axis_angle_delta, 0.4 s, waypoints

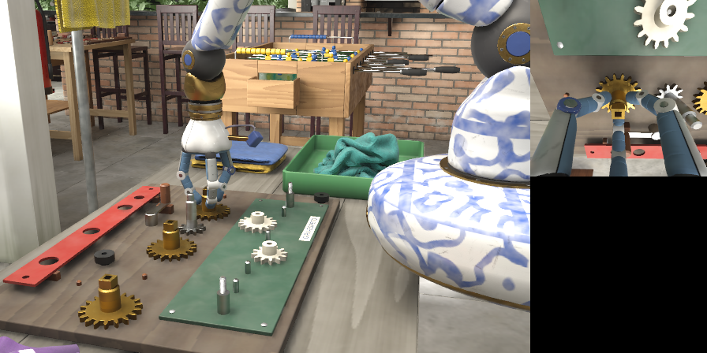R 534 -130 51, 0 -1 -100, 48 88 -1, 24, tips 0 -21 146, 18 10 147, -17 10 147. Base. Camera 170 784 397, 26 -92 -30, -96 -27 0

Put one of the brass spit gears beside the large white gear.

position: 0.0 0.0 0.1; rotation: -0.67 0.02 0.74 0.5; gripper: 0.6; thumb: 0.0 1.5 -0.7; index: -1.7 -1.0 -0.9; middle: 1.9 -1.1 -1.1
